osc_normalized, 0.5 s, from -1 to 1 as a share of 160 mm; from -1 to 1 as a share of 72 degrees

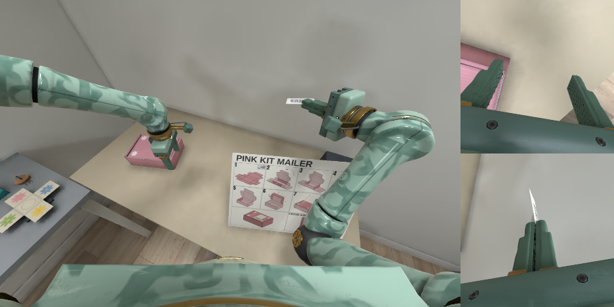R 500 -215 383, 86 43 -25, 23 11 97, 0. L 467 218 171, -1 0 -100, -100 1 1, 77. Base. Head 0 52. Camera 119 1 637, 62 0 -79, 1 -100 0

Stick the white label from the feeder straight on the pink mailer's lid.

[0.043, 0.101, 0.006, -0.003, 0.009, 0.003, 1.00, 0.000, 0.000, 0.000, 0.000, 0.000, 0.000, -0.40, 0.000, 0.000, 0.000, 0.000, 0.000]
